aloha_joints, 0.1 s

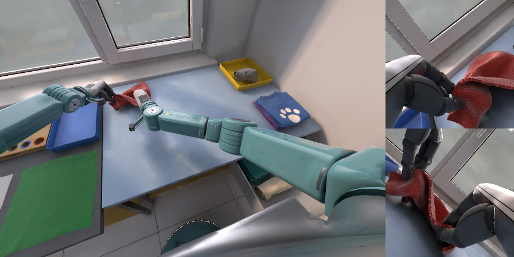R joints 67 0 -70 57 -28 -45 86, 738 36 741, 61 11 -79, 78 7 62, 0, tips 15 36 125, 20 49 125, 4 47 125. L joints 91 27 -92 58 59 -22 40, 776 152 768, 26 -23 -94, -93 19 -31, 0, tips 16 -40 125, 23 -55 127, 4 -48 124. Torso joints 164. Base. Head -20 54. Camera 202 -25 1205, 55 -20 -81, -34 -94 0
[1.585, 0.465, -1.609, 1.004, 1.036, -0.384, 0.696, 0.00, 0.016, -0.040, 0.125, 0.023, -0.055, 0.127, 0.004, -0.048, 0.124, 1.162, -0.003, -1.213, 1.000, -0.491, -0.782, 1.506, 0.00, 0.015, 0.036, 0.125, 0.020, 0.049, 0.125, 0.004, 0.047, 0.125, 0.164, 0.000, 0.000, 0.000, -0.351, 0.951]

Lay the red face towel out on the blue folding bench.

[1.585, 0.465, -1.609, 1.005, 1.036, -0.383, 0.696, 0.00, 0.017, -0.059, 0.118, 0.020, -0.040, 0.121, 0.004, -0.046, 0.123, 1.156, 0.002, -1.213, 1.012, -0.493, -0.788, 1.504, 0.00, 0.017, 0.056, 0.118, 0.020, 0.037, 0.120, 0.004, 0.043, 0.123, 0.164, 0.000, 0.000, 0.000, -0.350, 0.951]
